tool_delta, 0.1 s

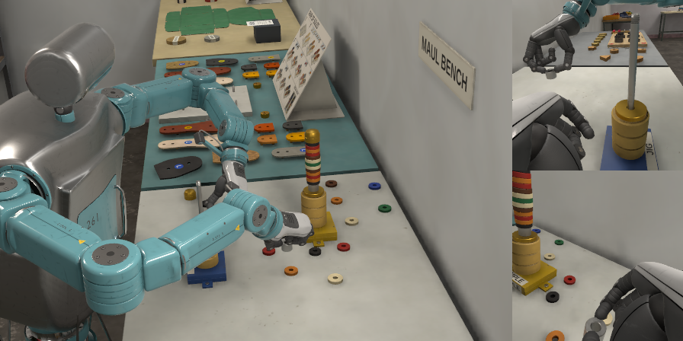R 21 795 1305, -12 87 48, 96 -2 28, 9, tips 18 30 107, 18 62 108, 6 45 63. L -133 815 1464, -49 80 -35, -55 2 83, 32, tips 16 -15 108, 16 -79 108, 6 -44 70. Base. Camera 902, -2 43 90, 100 5 0

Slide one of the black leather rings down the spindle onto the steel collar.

R528470486501500500491t501508496i502490495m500500500 L481540496489497517501t500500500i500500500m500500504
